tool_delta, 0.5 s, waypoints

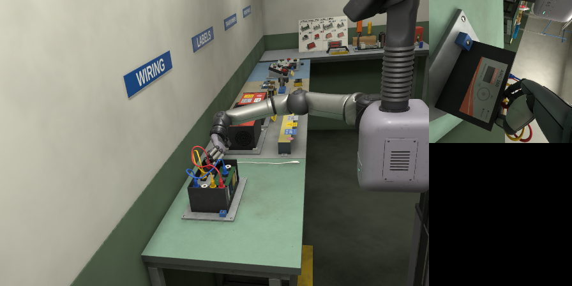R -94 578 1129, -68 58 -45, 48 -12 -87, 0, tips 11 31 90, 15 49 93, 6 38 52, -9 36 47. Base. Camera 1523, -5 40 91, 99 12 0

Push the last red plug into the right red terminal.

R499501499500500500500t507524482i507473477m500500500r500500500 B500500500
